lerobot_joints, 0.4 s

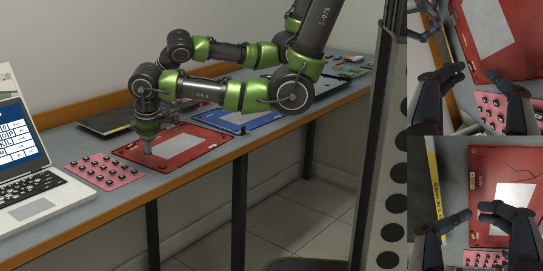R joints -22 10 92 -30 -74 -133, 561 -88 65, 0 -1 -100, -91 41 0, 8, tips 0 -13 130, 12 12 131, -12 12 131. L joints 0 10 88 9 -94 -69, 572 103 66, 26 -72 -65, -22 61 -76, 36, tips 0 28 146, 12 -26 146, -12 -26 146. Torso joints 678. Base. Camera 240 1326 605, 12 -91 -39, -99 -13 -1
{"right_j1.pos": -21.7, "right_j2.pos": 10.1, "right_j3.pos": 91.5, "right_j4.pos": -29.5, "right_j5.pos": -73.7, "right_j6.pos": -132.8, "right_grip.pos": 6, "right_thumb_x.pos": 0.0, "right_thumb_y.pos": -13.0, "right_thumb_z.pos": 129.5, "right_index_x.pos": 11.5, "right_index_y.pos": 12.2, "right_index_z.pos": 130.5, "right_middle_x.pos": -11.5, "right_middle_y.pos": 12.3, "right_middle_z.pos": 130.6, "left_j1.pos": -0.1, "left_j2.pos": 10.1, "left_j3.pos": 87.5, "left_j4.pos": 9.2, "left_j5.pos": -94.1, "left_j6.pos": -69.0, "left_grip.pos": 29, "left_thumb_x.pos": 0.0, "left_thumb_y.pos": 27.6, "left_thumb_z.pos": 145.9, "left_index_x.pos": 11.5, "left_index_y.pos": -26.0, "left_index_z.pos": 146.5, "left_middle_x.pos": -11.5, "left_middle_y.pos": -26.0, "left_middle_z.pos": 146.5, "t1.pos": 678.0, "forward.pos": 0.0, "left.pos": 0.0, "turn_left.pos": 0.0}

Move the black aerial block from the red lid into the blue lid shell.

{"right_j1.pos": -27.9, "right_j2.pos": 25.5, "right_j3.pos": 66.7, "right_j4.pos": -31.0, "right_j5.pos": -66.0, "right_j6.pos": -126.9, "right_grip.pos": 7, "right_thumb_x.pos": 0.0, "right_thumb_y.pos": -13.2, "right_thumb_z.pos": 129.6, "right_index_x.pos": 11.5, "right_index_y.pos": 12.4, "right_index_z.pos": 130.4, "right_middle_x.pos": -11.5, "right_middle_y.pos": 12.4, "right_middle_z.pos": 130.5, "left_j1.pos": -0.1, "left_j2.pos": 10.0, "left_j3.pos": 87.3, "left_j4.pos": 9.2, "left_j5.pos": -93.7, "left_j6.pos": -69.0, "left_grip.pos": 29, "left_thumb_x.pos": 0.0, "left_thumb_y.pos": 27.3, "left_thumb_z.pos": 145.9, "left_index_x.pos": 11.5, "left_index_y.pos": -25.8, "left_index_z.pos": 146.0, "left_middle_x.pos": -11.5, "left_middle_y.pos": -25.8, "left_middle_z.pos": 146.0, "t1.pos": 678.0, "forward.pos": 0.0, "left.pos": -0.3, "turn_left.pos": 0.0}
